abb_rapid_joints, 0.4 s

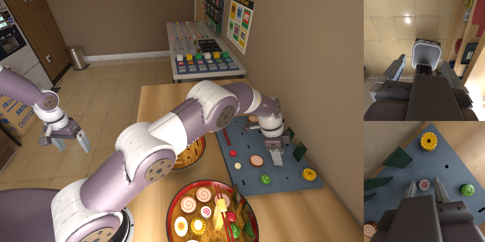R joints 49 60 4 59 -29 48 78, 385 -690 45, -14 -40 -91, -95 32 0, 45. L joints -21 6 28 116 0 31 21, 341 77 78, 0 0 -100, 0 -100 0, 94. Torso joints 623. Base. Camera -52 -392 594, 74 10 -67, 10 -99 -3
T_ROB_R: MoveAbsJ [49.2,59.7,4.2,58.8,-29.4,47.9,77.8], vmax, fine, tool0;
T_ROB_R: g_MoveTo 45.4;
T_ROB_L: MoveAbsJ [-21.4,6.0,27.6,115.8,0.1,30.5,21.2], vmax, fine, tool0;
T_ROB_L: g_MoveTo 94.0;
Set_torso [623.2];
Set_base [0.0,0.0,0.0];

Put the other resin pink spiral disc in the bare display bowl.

T_ROB_R: MoveAbsJ [49.2,60.2,4.3,58.4,-29.6,47.6,78.0], vmax, fine, tool0;
Set_base [0.1,0.0,0.0];
